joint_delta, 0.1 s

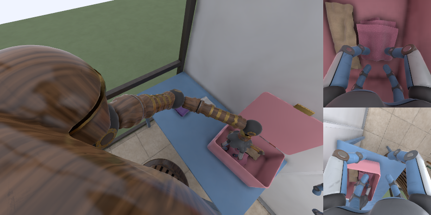R joints 102 103 -110 126 -91 67 67, 397 -580 1069, 0 0 -100, -71 71 0, 90, tips 0 -55 179, 54 0 179, 0 54 179, -54 0 179. L joints 0 53 -86 83 57 -79 113, 520 -258 858, -4 -18 -98, -85 -51 13, 64, tips 0 43 178, 42 0 179, 0 -41 179, -41 0 178. Torso joints 460. Base. Head 35 58. Camera 92 34 1686, 43 31 -85, 57 -82 0

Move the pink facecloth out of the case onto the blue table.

R499499498500498499501499t500500500i500500500m500500500r500500500 L506514511528516486511507t500503500i504500500m500495500r495500500 T502 B500500500 E499500
